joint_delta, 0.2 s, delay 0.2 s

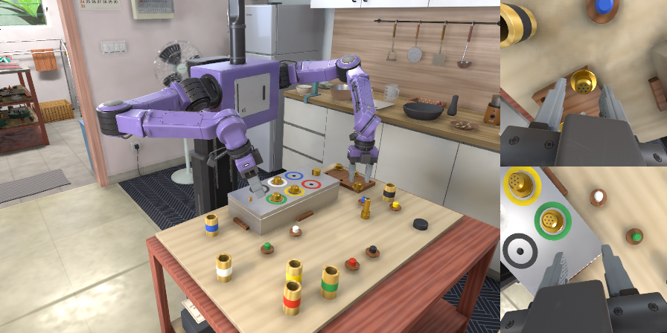R joints 133 93 45 127 -64 -81 7, 429 -310 158, 24 29 -93, 77 -64 0, 47. L joints 103 26 57 87 -54 -76 25, 541 124 66, 0 0 -100, -76 -65 0, 47. Torso joints 732. Base. Camera 1010 -970 634, -62 67 -42, 74 68 -1

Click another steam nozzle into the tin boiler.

R500501500500500500500500 L481492490491482525494500 B500500500
